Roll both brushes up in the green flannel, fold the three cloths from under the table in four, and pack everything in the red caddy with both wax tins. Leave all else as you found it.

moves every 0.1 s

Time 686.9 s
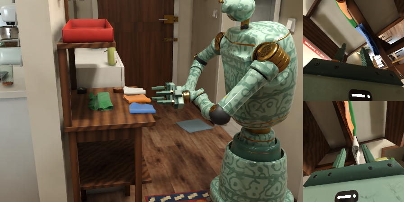C519 R498638691402499481501400500049e578602758 L505627634400501491507563423044e572624568

R502501487500500500503 L506503494519498503500
R502501487 L505504495519498503500
R502501486 L504506494518498503503e508507500
R502501487 L504507495518498503500e508506500
R502501487 L504508495517498503500
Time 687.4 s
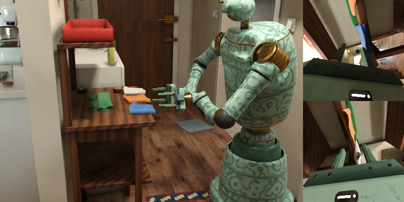C519 R499638685402500481500400500052e577607754 L507629631401499488506584446047e577628567

R503500487 L503508495517498502500
R503501487 L503509495517498502500
R502501488 L503510496516498502500
R502501489 L502510496515498502504
R502501490 L502510497514498502500
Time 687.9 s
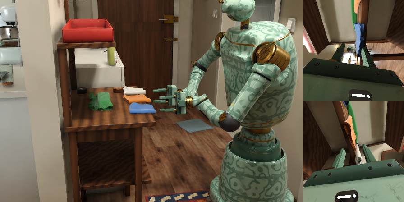C519 R500638678402500481500400500052e577612751 L509634629401500484504597475051e583632568

R502501490 L502509497514498502500
R501501491 L502509497513498502500
R501501491 L501509498512499502500e504502501
R501501493 L501508498510499502500e502501501
R501501494 L501507498508499501500
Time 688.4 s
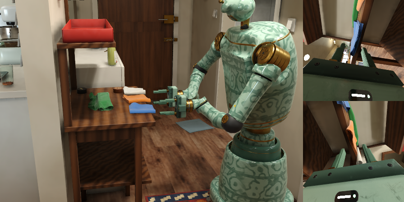C519 R500639673402500481501400500052e576615748 L509638628402500481501600497051e587634569

R501501496 L501505499505499501500
hold
L500501500500500500500
hold
R500500500500499499497 L500501500500500500497
R498500500 L498501499500500500497
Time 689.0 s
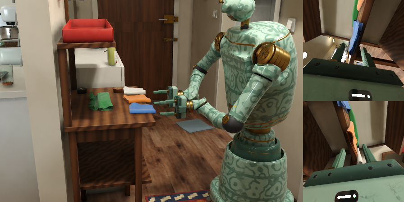C519 R500638673402500481500400500052e576615747 L509639627402500481500600500048e587635570

R496501499500500500500 L496501499
R495501498e494500498 L495501499
R495501498 L495501499
R495501499 L495500499
R494500499500500500497 L495500499
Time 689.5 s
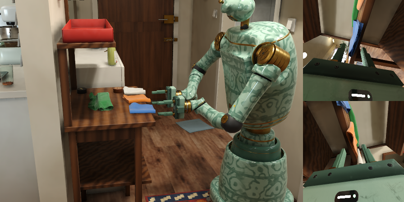C519 R498638672402500481500400500049e574615746 L507639627402500481500600500048e586634570

R494500499 L495501499
R495501499 L495502499
R495501499 L495501499
R495501499 L495501499
R494501498500500500497 L495501499500500500495
